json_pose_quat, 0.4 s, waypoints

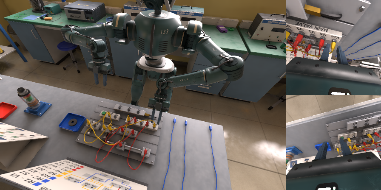R 371 -243 176, 30 0 -95, 0 100 0, 40. L 474 113 75, 64 -1 -77, 0 100 -1, 23. Base. Camera 860 141 710, -65 -17 -74, -27 96 1
{"right": {"position": [0.371, -0.243, 0.176], "rotation": [0.150, -0.002, 0.989, 0.001], "gripper": 0.040}, "left": {"position": [0.474, 0.113, 0.075], "rotation": [0.342, -0.001, 0.940, -0.004], "gripper": 0.023}, "base": [0.000, 0.000, 0.000]}

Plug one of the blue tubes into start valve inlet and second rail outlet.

{"left": {"position": [0.429, 0.122, 0.137], "rotation": [0.231, 0.000, 0.973, -0.001], "gripper": 0.036}}
